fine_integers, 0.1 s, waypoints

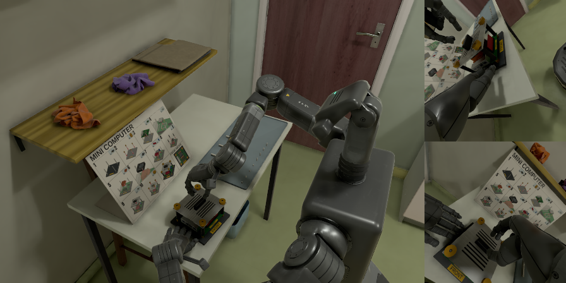R 448 18 138, 0 0 -100, 100 8 0, 28, tips 15 25 124, 24 68 126, 6 68 125, -10 41 65, -22 40 58. L 428 195 2, 16 5 -99, -28 96 0, 30, tips 55 -104 74, 26 -143 97, 4 -153 102, -18 -145 97, -40 -123 85. Base. Camera 43 653 990, 37 -67 -64, -87 -49 0
44785,1804,13836,21349,23040,20,2790,1525,2541,12419,2381,6839,12553,645,6823,12538,-967,4069,6531,-2182,3959,5800,42807,19527,214,-4170,29476,399,2965,5528,-10354,7415,2649,-14321,9742,415,-15318,10221,-1760,-14471,9740,-3981,-12287,8511,0,0,0

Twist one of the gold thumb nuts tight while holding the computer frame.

46405,3347,14410,14379,27899,-70,3009,1532,2379,12418,2380,6844,12552,643,6827,12537,-973,4085,6497,-2090,3958,5952,42773,19364,-1586,-4266,29409,432,2949,5590,-10387,7515,2641,-14392,9667,466,-15206,10329,-1754,-14472,9739,-3998,-12229,8476,17,27,1
